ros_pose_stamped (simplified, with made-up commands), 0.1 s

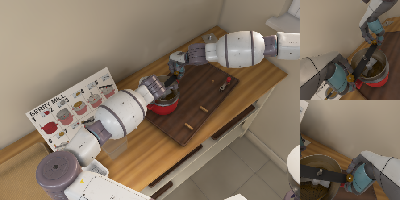R 825 -3 176, -1 -2 -100, 99 16 -1, 32, tips 21 32 154, 34 84 155, 9 84 155. L 724 182 178, 0 -1 -100, -100 0 0, 31, tips 21 -32 153, 33 -83 154, 9 -84 155. Base. Camera 65 381 1146, 54 -17 -82, -32 -95 -2
right_pose: {position: {x: 0.8255, y: -0.0033, z: 0.1762}, orientation: {x: 0.646, y: 0.763, z: -0.009, w: 0.004}}
right_gripper: {position: 0.0316}
right_thumb: {thumb_x: 0.0211, thumb_y: 0.0318, thumb_z: 0.1537}
right_index: {index_x: 0.0338, index_y: 0.0835, index_z: 0.1548}
right_middle: {middle_x: 0.0093, middle_y: 0.0842, middle_z: 0.1547}
left_pose: {position: {x: 0.7243, y: 0.1822, z: 0.1784}, orientation: {x: 0.708, y: -0.706, z: 0.001, w: 0.004}}
left_gripper: {position: 0.0314}
left_thumb: {thumb_x: 0.0214, thumb_y: -0.0320, thumb_z: 0.1533}
left_index: {index_x: 0.0332, index_y: -0.0834, index_z: 0.1542}
left_middle: {middle_x: 0.0093, middle_y: -0.0842, middle_z: 0.1547}
base: {forward: 0.0000, left: 0.0000, turn_left: 0.000}

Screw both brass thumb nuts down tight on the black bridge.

right_pose: {position: {x: 0.8264, y: -0.0040, z: 0.1772}, orientation: {x: 0.526, y: 0.850, z: -0.004, w: -0.003}}
right_thumb: {thumb_x: 0.0214, thumb_y: 0.0320, thumb_z: 0.1537}
right_index: {index_x: 0.0338, index_y: 0.0829, index_z: 0.1548}
right_middle: {middle_x: 0.0093, middle_y: 0.0847, middle_z: 0.1546}
left_pose: {position: {x: 0.7253, y: 0.1813, z: 0.1784}, orientation: {x: 0.804, y: -0.594, z: -0.001, w: 0.001}}
left_gripper: {position: 0.0309}
left_thumb: {thumb_x: 0.0212, thumb_y: -0.0322, thumb_z: 0.1533}
left_index: {index_x: 0.0333, index_y: -0.0836, index_z: 0.1542}
left_middle: {middle_x: 0.0093, middle_y: -0.0841, middle_z: 0.1550}
base: {forward: 0.0001, left: -0.0001, turn_left: 0.000}
